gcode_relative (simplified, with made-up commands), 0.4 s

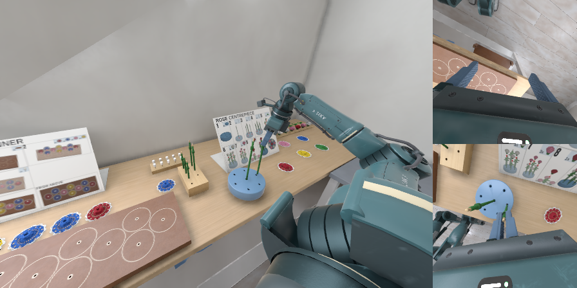R 341 -558 236, 26 8 -96, 27 -96 0, 6. L 338 331 235, 0 0 -100, 0 100 0, 110. Base. Head -43 30. Camera 96 -62 523, 64 -59 -50, -68 -73 0

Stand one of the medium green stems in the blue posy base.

T1 G91 G1 X1.6 Y0.5 Z-10.9 A0.0 B0.0 C0.0 S0.4
